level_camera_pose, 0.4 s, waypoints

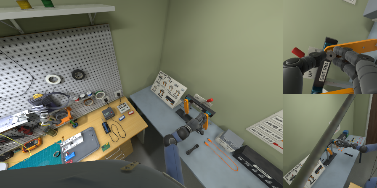R 496 680 382, 85 5 52, 7 97 -22, 14, tips 0 -19 175, 15 17 178, -15 18 177. Base. Camera 959, 0 73 69, 100 0 0
R624670346585505552507597478014t500500500i500500500m500500500 B500500500

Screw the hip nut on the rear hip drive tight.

R623670345585506552517591462018t500497500i500502500m500503500
